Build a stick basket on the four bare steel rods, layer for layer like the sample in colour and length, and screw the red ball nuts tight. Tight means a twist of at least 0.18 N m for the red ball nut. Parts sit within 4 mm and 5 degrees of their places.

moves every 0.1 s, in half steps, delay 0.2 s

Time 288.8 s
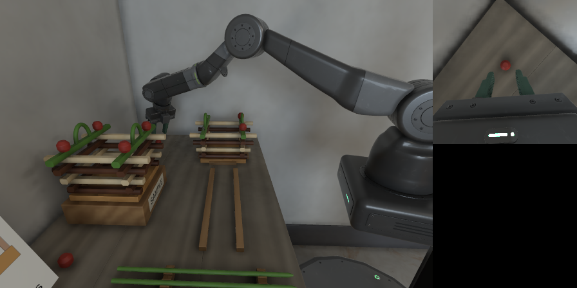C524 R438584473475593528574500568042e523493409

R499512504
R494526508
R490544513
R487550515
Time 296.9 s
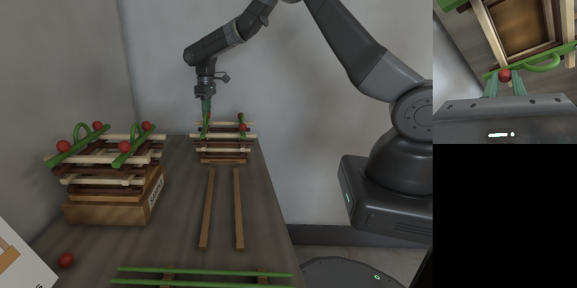C524 R491564472500600500466500406024e548460414

hold
hold
R501498499500478500500
R501498499500440500500
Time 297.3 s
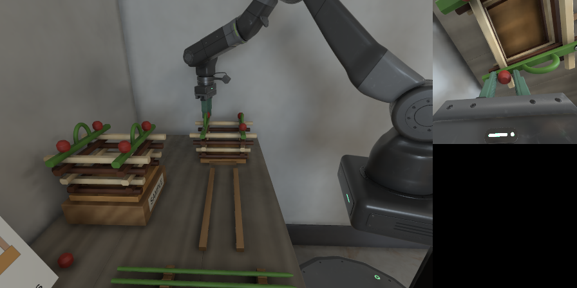C524 R491565471500600500466500406032e548460414

R501496499500412500500
R501496499500398500500
R501498499501390501500
R501500499500388500500
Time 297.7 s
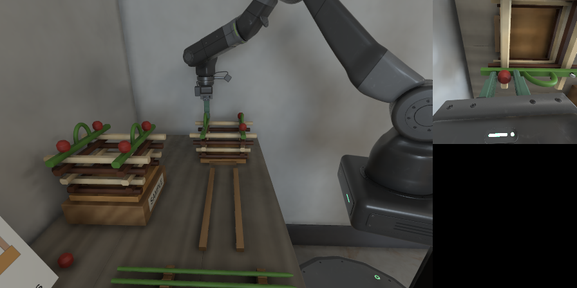C524 R491564471500600500516500401032e548460414

R501498499500388500500
R501498499500388500500
R501498499500388500500
R501498499500388500500
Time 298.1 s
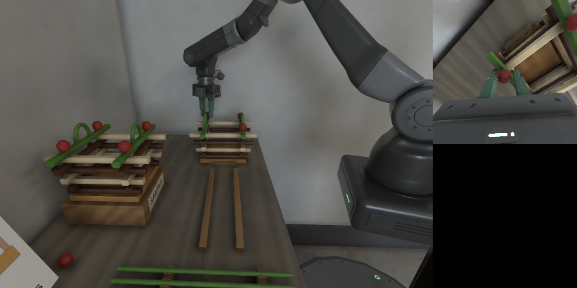C524 R491564471500600500585500448032e548460414

R501498499500390500500
R501498499500390500500
R501498499500388500500
R501498499500388500500
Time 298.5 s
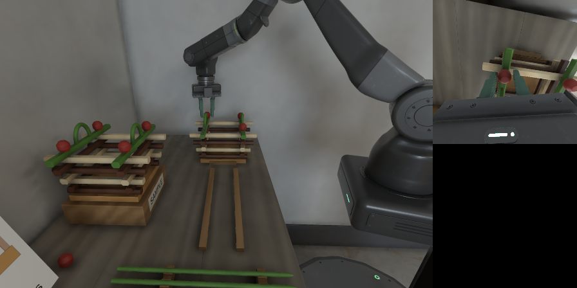C524 R491564471500600500595500530032e548460414

R501498499500388500500
R501500499500388500500
R501500499500388500500
R501498499500388500500
